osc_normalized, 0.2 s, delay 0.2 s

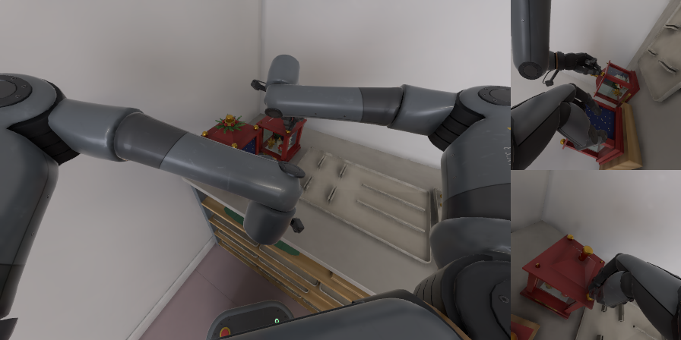R 636 -229 183, 1 0 -100, 64 -76 0, 0, tips 18 45 123, 24 55 125, 6 47 123, -13 41 62. L 457 -85 146, 61 21 -76, -74 48 -46, 17, tips 17 -23 124, 25 -69 125, 6 -44 75, -13 -40 67. Base. Camera 129 -15 517, 68 -13 -72, -18 -98 0

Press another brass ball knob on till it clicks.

[-0.009, -0.012, 0.037, 0.000, 0.000, 0.000, 1.00, 0.000, -0.007, 0.000, 0.006, 0.006, -0.001, 0.000, 0.009, 0.004, 0.000, 0.000, 0.000, 0.000, 0.000, 0.000, 0.000, 0.000, 0.000, 0.65, 0.000, 0.000, 0.000, 0.000, 0.000, 0.000, 0.000, 0.000, 0.000, 0.000, 0.000, 0.000, 0.000, 0.000, 0.000]
